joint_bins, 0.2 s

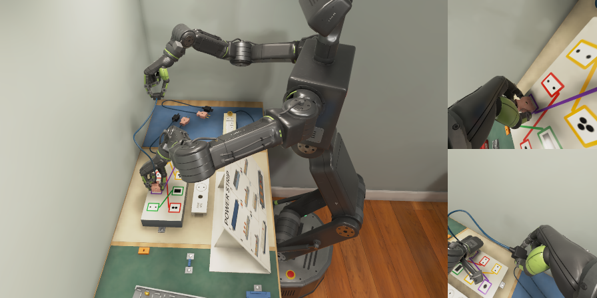R joints 76 -1 -51 73 55 -78 40, 555 147 1124, -14 34 -93, 89 45 3, 10, tips 14 30 124, 15 65 125, 6 45 62, -10 43 56, -22 42 51. L joints 89 53 -118 104 44 -75 79, 482 355 868, -21 32 -92, -94 -34 10, 17, tips 15 -24 125, 15 -66 125, 6 -46 64, -10 -43 56, -22 -41 51. Torso joints 460. Base. Camera -10 941 1768, 26 -67 -70, -93 -37 1

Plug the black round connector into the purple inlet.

128 128 128 129 128 128 128 0 128 128 128 128 128 128 128 128 128 128 128 128 128 128 128 129 129 128 129 128 127 127 7 128 128 128 128 128 128 128 128 128 128 128 128 128 128 128 128 128 128 128
